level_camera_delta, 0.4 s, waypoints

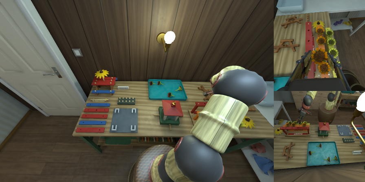R 648 672 469, 50 86 -3, -7 0 -100, 56. Base. Camera 927, 0 74 67, 100 0 0

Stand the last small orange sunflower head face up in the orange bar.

R525526479500494491496 B500500500
